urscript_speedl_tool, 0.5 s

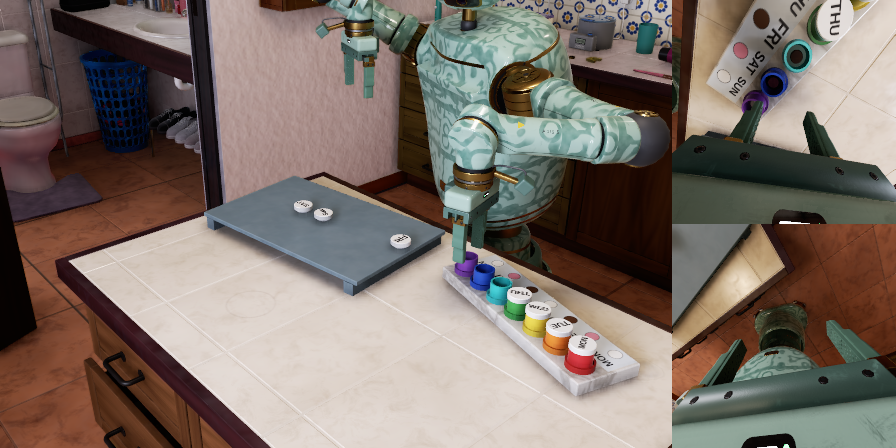R 49 477 1692, 0 100 0, -34 0 94, 110. L 222 601 1114, 0 100 0, -60 0 -80, 56. Base. Camera 701, 0 44 90, 100 1 0

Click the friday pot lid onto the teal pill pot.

speedl(in_tool([0.000, 0.000, 0.000, 0.00, 0.00, 0.00]), a=5) # right
rq_move(0) # right
speedl(in_tool([-0.211, -0.056, 0.020, 0.00, -0.01, 0.00]), a=5) # left
rq_move(125) # left
set_base([0.000, 0.000, 0.000])
